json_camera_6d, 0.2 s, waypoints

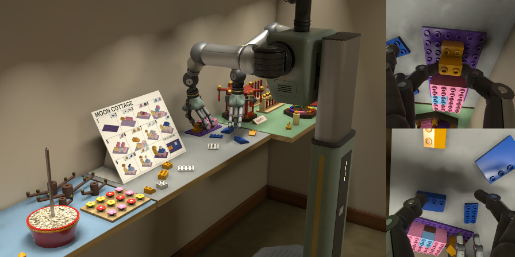R 211 -30 2461, -1 95 32, -17 31 -93, 70, tips 0 -45 145, 23 103 129, 0 43 147, -23 102 129. L 21 -23 2502, 14 91 40, -80 -14 59, 24, tips 0 21 144, 23 -77 145, 0 -21 146, -23 -78 145. Base. Camera 1603, 0 -95 -32
{"right": {"position": [0.211, -0.030, 2.461], "rotation": [0.985, 0.060, -0.159, -0.170, 0.314, -0.934], "gripper": 0.070, "thumb": [0.000, -0.045, 0.145], "index": [0.023, 0.103, 0.129], "middle": [0.000, 0.043, 0.147], "ring": [-0.023, 0.102, 0.129]}, "left": {"position": [0.021, -0.023, 2.502], "rotation": [-0.587, 0.399, -0.705, -0.798, -0.135, 0.588], "gripper": 0.024, "thumb": [0.000, 0.021, 0.144], "index": [0.023, -0.077, 0.145], "middle": [0.000, -0.021, 0.146], "ring": [-0.023, -0.078, 0.145]}, "base": [0.000, 0.000, 0.000]}

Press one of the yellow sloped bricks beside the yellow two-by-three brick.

{"right": {"position": [0.210, -0.030, 2.461], "rotation": [0.985, 0.059, -0.159, -0.170, 0.314, -0.934], "gripper": 0.070, "thumb": [0.000, -0.045, 0.145], "index": [0.023, 0.102, 0.129], "middle": [0.000, 0.044, 0.147], "ring": [-0.023, 0.103, 0.129]}, "left": {"position": [0.021, -0.011, 2.505], "rotation": [-0.586, 0.397, -0.706, -0.798, -0.134, 0.587], "gripper": 0.010, "thumb": [0.000, -0.010, 0.128], "index": [0.023, -0.077, 0.146], "middle": [0.000, 0.025, 0.116], "ring": [-0.023, -0.077, 0.145]}, "base": [0.000, 0.000, -0.001]}
